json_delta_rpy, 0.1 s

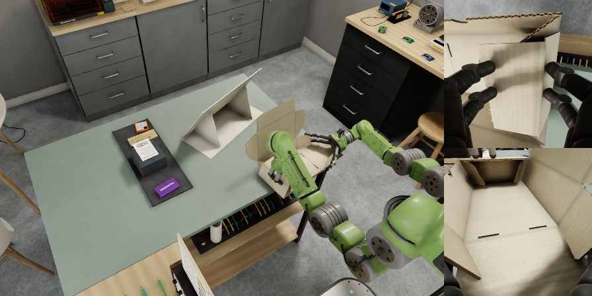R 621 -116 896, 14 96 -23, 99 -13 4, 126, tips 18 -98 130, 18 102 128, -18 90 136, -18 -88 138. L 571 110 947, 1 -30 -95, -4 95 -30, 58, tips 19 40 146, 18 -35 146, -18 -35 146, -18 42 146. Base. Camera -26 791 2075, 57 -35 -75, -52 -86 1

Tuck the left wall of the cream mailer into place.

{"right": {"position": {"x": -0.9, "y": -0.7, "z": 0.1}, "thumb": {"thumb_x": 0.0, "thumb_y": -1.6, "thumb_z": -0.7}}, "left": {"grip": 0.48}}
